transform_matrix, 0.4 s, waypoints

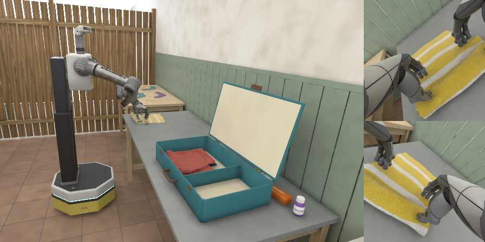R 534 -82 45, -2 5 -100, 99 12 -2, 50, tips 13 17 134, 25 83 136, 7 83 136, -11 84 132. L 527 91 44, -2 -5 -100, -100 9 2, 46, tips 13 -19 134, 25 -81 136, 7 -81 135, -11 -81 131. Base. Camera 185 -2140 685, 32 90 -30, 95 -32 5
right matrix: -0.119 0.993 -0.022 0.534 0.992 0.120 0.045 -0.082 0.047 -0.017 -0.999 0.045; gripper: 0.050; thumb: 0.013 0.017 0.134; index: 0.025 0.083 0.136; middle: 0.007 0.083 0.136; ring: -0.011 0.084 0.132
left matrix: -0.085 -0.996 -0.022 0.527 -0.995 0.086 -0.049 0.091 0.051 0.018 -0.999 0.044; gripper: 0.046; thumb: 0.013 -0.019 0.134; index: 0.025 -0.081 0.136; middle: 0.007 -0.081 0.135; ring: -0.011 -0.081 0.131
base: 0.000 0.000 0.000

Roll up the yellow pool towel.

right matrix: -0.130 0.991 0.022 0.497 0.990 0.129 0.049 -0.082 0.045 0.028 -0.999 0.047; gripper: 0.052; index: 0.025 0.084 0.136; middle: 0.007 0.084 0.136; ring: -0.011 0.085 0.132
left matrix: -0.099 -0.995 0.027 0.486 -0.994 0.098 -0.052 0.091 0.049 -0.032 -0.998 0.046; gripper: 0.045; thumb: 0.013 -0.020 0.134; ring: -0.011 -0.082 0.131
